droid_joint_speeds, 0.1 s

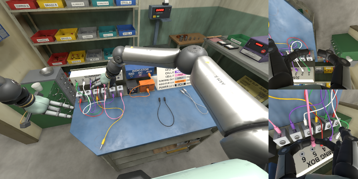R joints 93 11 -99 76 -52 -2 66, 668 90 1009, 31 41 -86, -6 91 41, 7, tips 0 -14 128, 23 78 145, 0 11 131, -23 78 145. L joints 115 68 -112 120 -76 0 41, 492 342 1037, 21 -5 -98, 18 98 -1, 20, tips 0 20 129, 23 -103 129, 0 -18 130, -23 -102 129. Torso joints 785. Base. Camera 135 -13 1513, 68 -13 -72, -19 -98 0

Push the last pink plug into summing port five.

[-0.13, -0.12, -0.04, -0.38, 0.14, 0.06, -0.13, 1.00, 0.000, 0.000, 0.000, 0.000, 0.000, 0.000, 0.000, 0.000, 0.000, 0.000, 0.000, 0.000, 0.00, 0.00, 0.00, 0.00, 0.00, 0.00, 0.01, 0.84, 0.000, 0.000, 0.000, 0.000, 0.000, 0.000, 0.000, 0.000, 0.000, 0.000, 0.000, 0.000, 0.000, 0.000, 0.000, 0.00]
